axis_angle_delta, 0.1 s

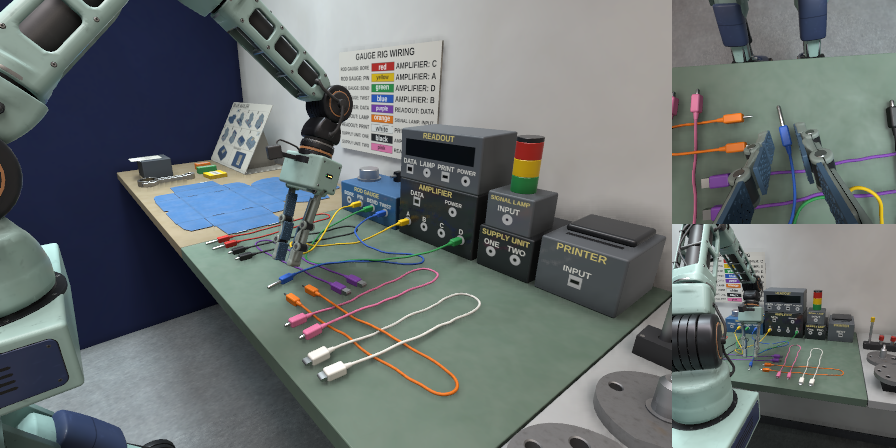R 437 58 58, -42 -8 -91, -21 98 1, 28. Base. Camera 131 -537 355, 54 77 -35, 81 -58 -3

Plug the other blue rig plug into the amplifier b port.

position: 0.1 -0.1 -2.3; rotation: -0.28 -0.96 -0.04 0.4
base: 0.0 0.0 0.0
